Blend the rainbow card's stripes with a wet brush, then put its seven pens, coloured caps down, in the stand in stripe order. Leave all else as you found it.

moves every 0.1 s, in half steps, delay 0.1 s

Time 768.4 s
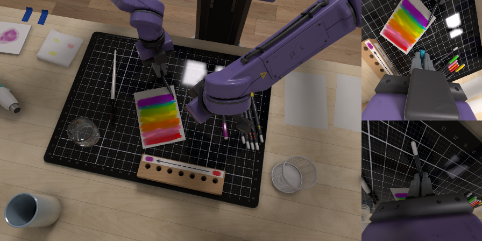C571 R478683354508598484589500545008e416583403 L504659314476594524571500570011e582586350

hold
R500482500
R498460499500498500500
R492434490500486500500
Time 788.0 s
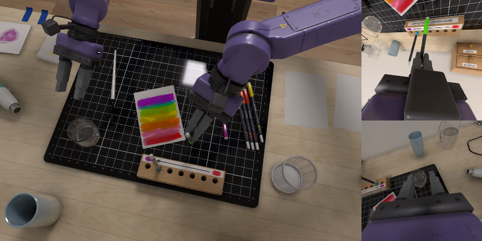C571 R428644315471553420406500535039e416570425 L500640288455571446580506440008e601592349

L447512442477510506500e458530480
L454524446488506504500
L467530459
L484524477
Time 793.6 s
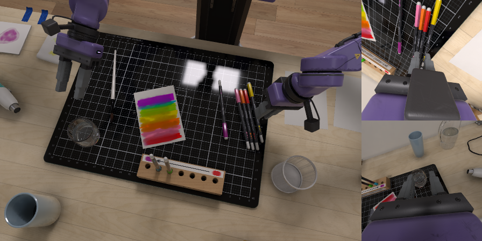C571 R428644315471553420406500535039e416570425 L550674316469595496594531514016e636604363

hold
hold
L500512500
L500524500
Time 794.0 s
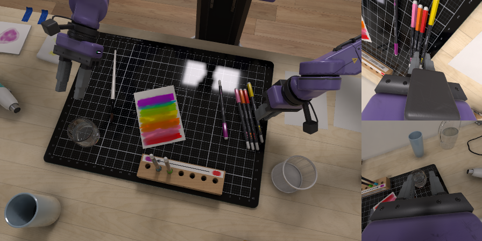C571 R428644315471553420406500535039e416570425 L551675316469595495594531514016e636604363

L499534502
L499530502
L500524500
L500516500
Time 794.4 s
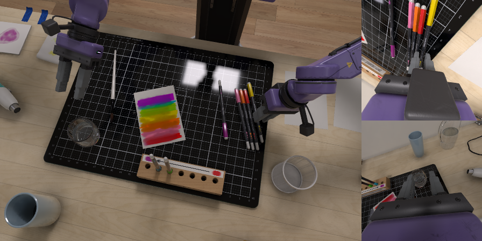C571 R428644315471553420406500535039e416570425 L550681317470595496594531514016e635606362

hold
L502502501
L506500502
L511500502499500497500
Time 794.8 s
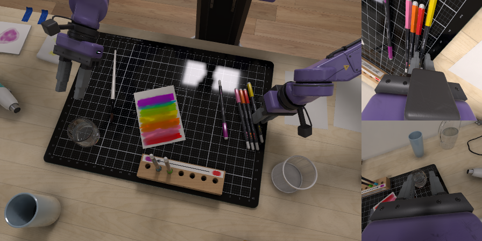C571 R428644315471553420406500535039e416570425 L551682317469595496594531514016e635606362

L512502500501500484500
L509504501503500469500
L504506500506500458500
L502504501506500458500
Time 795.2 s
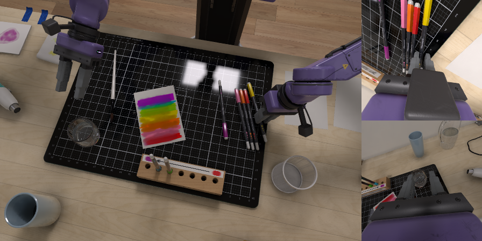C571 R428644315471553420406500535039e416570425 L552683317480598497597520514016e630602359

L501502498505500467500
L500502500504500479500
L502502501502500489500
hold
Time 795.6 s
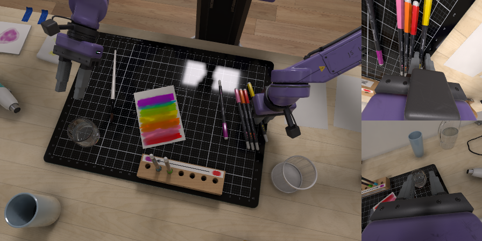C571 R428644315471553420406500535039e416570425 L552683317499600500599501514016e621597354

hold
hold
L500500500500500500484
hold
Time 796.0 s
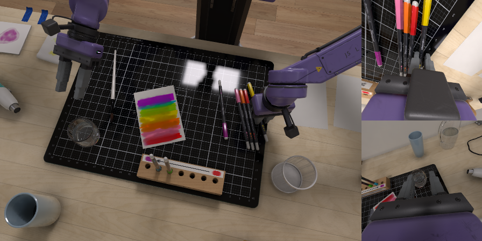C571 R428644315471553420406500535039e416570425 L553684317500600500599500514016e621597354

hold
hold
hold
hold
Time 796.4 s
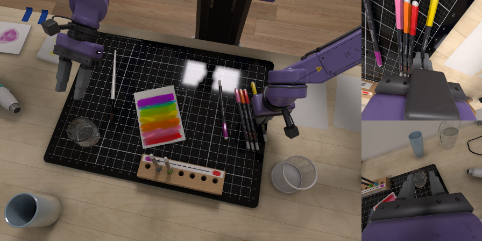C571 R428644315471553420406500535039e416570425 L553684317500600500599500514008e621597354

L500478500e504496505
L500454500497502501500e510488511
L498432499486502500500e519476522
L498426499473504501500
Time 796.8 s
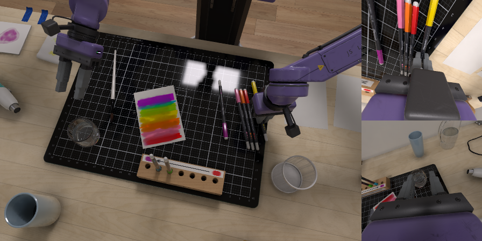C571 R428644315471553421406500535039e416570425 L553679317500600499599500514008e623595356

L492424497461506501500
L485422493457508501500
L474426485455508500500
L463432481455508500500
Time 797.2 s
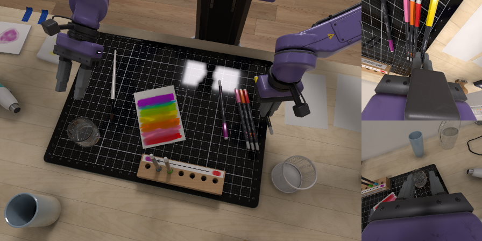C571 R428644315471553420406500535039e416570425 L551665316499597475599504510008e626589362

L451442476454508501500e475472503
L443450470454508501500e467476495
L438458467456508502500e455478488
L434466467456508502500e446476484
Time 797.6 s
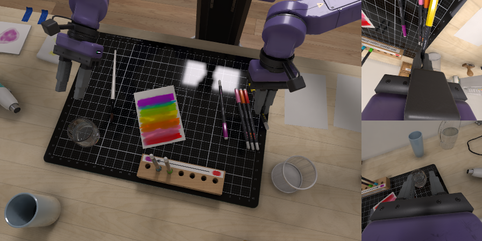C571 R428644315471553420406500535039e417570425 L542655311497586449600505504008e620584362

L432470465456508502500e440478483
L430472464453508503500e436484480
L430470464453508503500e434488481
L432470465453508503500e431492482
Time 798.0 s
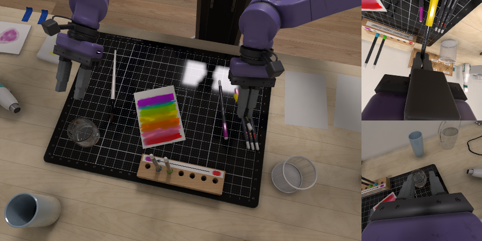C571 R428644315471553421406500535039e416570425 L530649305494569428600506498008e609580358

L432470465454508501500e428496482
L432470465454508501500e428500482
L432470465454508501500e425506483
L432472465453508503500e425510483
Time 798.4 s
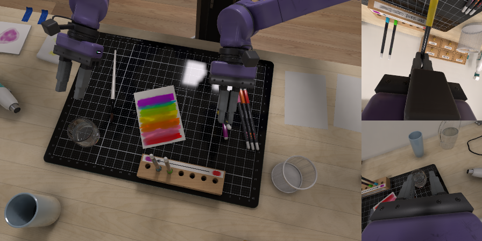C571 R428644315471553420406500535039e417570425 L518644298490546412599505491008e596580355

L433472464453508503500e425516483
L434474462454508501500e425522483
L437476457454508501500e430530483
L443482449457506501500e432538484
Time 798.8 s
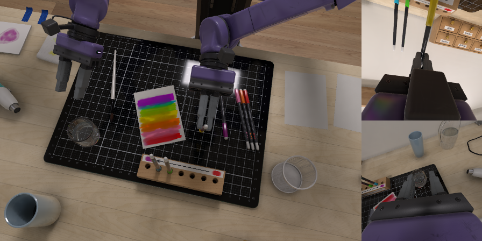C571 R428644315471553420406500535039e416570425 L505638292485519403599503485008e583583352

L452494431466506502500e442544484
L461508417478504500500e450544485
L475522424488502500500
L488530442
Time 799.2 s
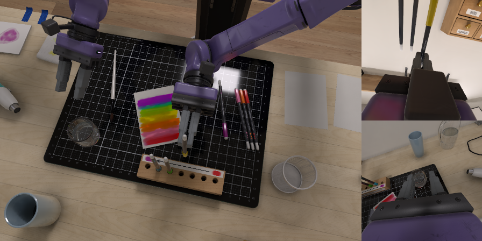C571 R428644315471553420406500535039e416570425 L497638279482500402598500482008e573590349

L496524469
hold
hold
L503502499
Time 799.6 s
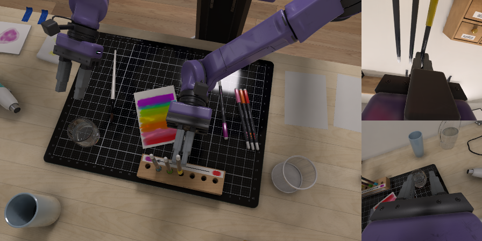C571 R428644315471553420406500535039e416570425 L495641274481499402598500481008e571593349

hold
hold
hold
L501502498
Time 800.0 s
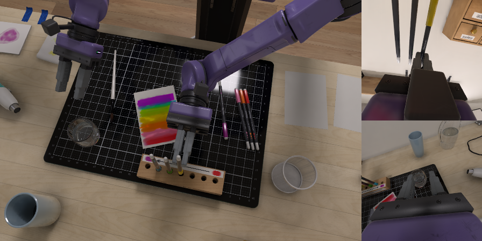C571 R428644315471553420406500535039e416570425 L495642274482499402598500482008e571593349

L501506498
L501510498
L500512500
L502512501
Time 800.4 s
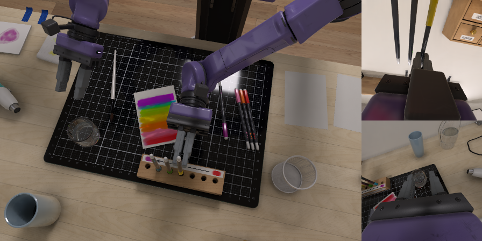C571 R428644315471553420406500535039e416570425 L496643274482499402598500482008e570594348

L502512501
L500512500
L500514500
L500514500
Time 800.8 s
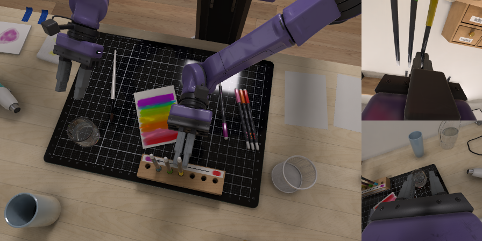C571 R428644315471553420406500535039e416570425 L496645274482499402598500482008e570595348

L500512500
L500514500
L498512499
L500512500
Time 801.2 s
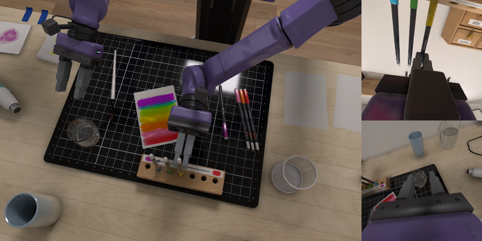C571 R428644315471553420406500535039e416570425 L496647274482499402598500482008e569596348

L500512500e500514496
L501512498
L501512498
L501510498
